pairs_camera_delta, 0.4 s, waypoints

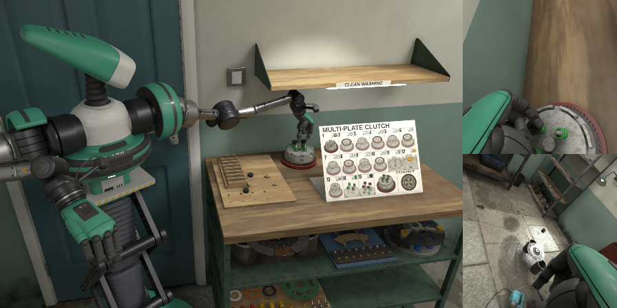R -251 218 740, 10 93 36, 80 14 -58, 5, tips 15 32 125, 16 61 126, 7 43 74, -10 40 66, -21 39 59. L 335 -70 1668, -16 94 31, -74 10 -67, 24, tips 15 -19 124, 16 -72 125, 6 -43 74, -10 -40 66, -22 -39 59. Base. Camera 801, 0 -90 -44

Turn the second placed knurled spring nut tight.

R: position x=+0 y=+0 z=+0 grip=+1 thumb thumb_x=+0 thumb_y=+0 thumb_z=+0 index index_x=+1 index_y=+0 index_z=+0 middle middle_x=+0 middle_y=+0 middle_z=+0 ring ring_x=+0 ring_y=+0 ring_z=+0 little little_x=+0 little_y=+0 little_z=+0 | L: position x=-22 y=-12 z=+23 rotation rx=+0.3 ry=-0.1 rz=+0.4 grip=+1 thumb thumb_x=+0 thumb_y=+0 thumb_z=+0 index index_x=-1 index_y=-3 index_z=+0 middle middle_x=+0 middle_y=+0 middle_z=+0 ring ring_x=+0 ring_y=+0 ring_z=-1 little little_x=+1 little_y=+0 little_z=-1 | base forward=+0 left=+0 turn_left=+0.0
